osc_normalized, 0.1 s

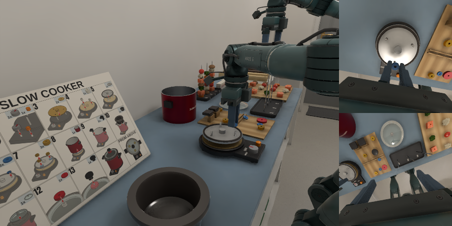R 416 27 286, 0 0 -100, 0 -100 0, 110. L 375 370 100, -1 0 -100, 17 -99 0, 20. Base. Camera 73 949 399, 66 -64 -38, -71 -70 -4

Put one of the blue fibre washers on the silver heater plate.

[0.000, 0.000, 0.000, 0.000, 0.000, 0.000, -1.00, -0.013, 0.000, -0.024, 0.000, 0.000, 0.000, 1.00, 0.000, 0.000, 0.000]
